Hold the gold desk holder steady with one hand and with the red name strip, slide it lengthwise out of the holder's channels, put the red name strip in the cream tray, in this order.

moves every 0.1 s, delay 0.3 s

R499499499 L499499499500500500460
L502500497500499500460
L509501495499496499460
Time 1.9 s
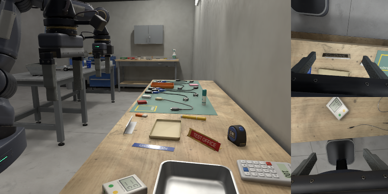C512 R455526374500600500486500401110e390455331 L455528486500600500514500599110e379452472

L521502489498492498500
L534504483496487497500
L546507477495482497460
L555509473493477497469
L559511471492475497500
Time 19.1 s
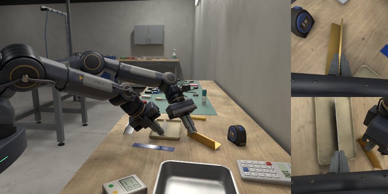C512 R515580451563571531577438485000e425511382 L546580448539576448412514454003e447516466

R499499499 L498499499500500500540
L498499499500500500540
L498499499500500500540
L498499499500500500540
L499499498500499500540
L499498498500499500532
hold
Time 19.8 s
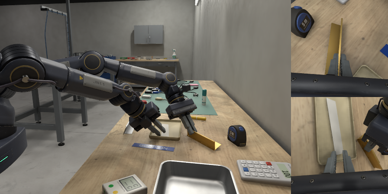C512 R515580451563571531577438485014e425511382 L545580448539576448412514454013e447516466

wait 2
L498499499
R498499499 L498498499
R495499500 L497492499
R491499501 L496483500
R488498501 L494468503
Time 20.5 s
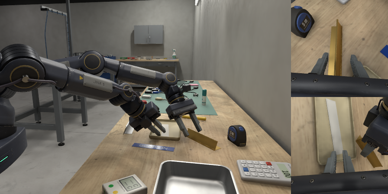C512 R515580451563571531577438485014e425511382 L546580448539576448412513454052e447515466

R488497500 L492457507500501499540
R489493500 L490451514500501499540
R490488500 L490455520500500500540
R490478498501500503500 L491464523500500501540
R489471495502500507540 L493474521500500500537
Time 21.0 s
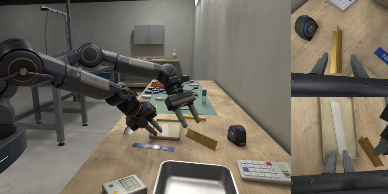C512 R512580452563571531577438485014e423507383 L544569449539576448412514454052e445507468

R488464490502500511540 L494484516
R485462486502500513540 L495490510
R483462481503500513540 L497495504
R482465477503500513540
R484473477502499510540
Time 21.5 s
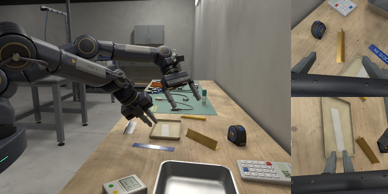C512 R507569451557576532582445484017e423498377 L540553460539576448412514454110e441501472

R486479478501499508540
R489488484501500505536
R493493490501500504500
R496497495500500502500
hold
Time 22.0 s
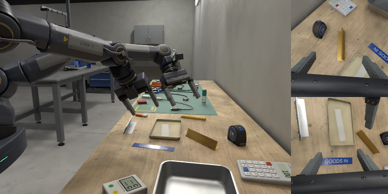C512 R499553440541584536591463483089e423487363 L540552461539576448412514454110e441501472

hold
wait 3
L498498499
hold
hold
hold
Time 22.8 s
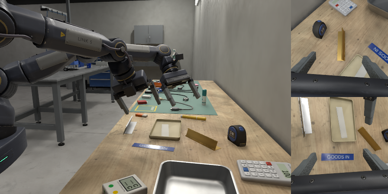C512 R498552438538585536592466483110e422486361 L540552461539576448412514454110e441501472

hold
hold
hold
hold
hold
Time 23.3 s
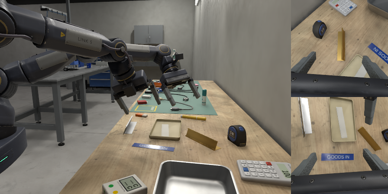C512 R498552438538585536592466483110e422486361 L540551461539576448412514454110e441501472

hold
hold
hold
hold
hold
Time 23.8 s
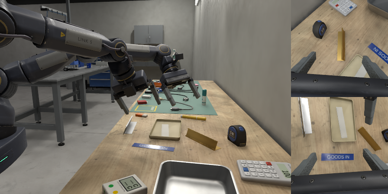C512 R498552438538585536592466483110e422486361 L540551461539576448412514454110e441501472

done
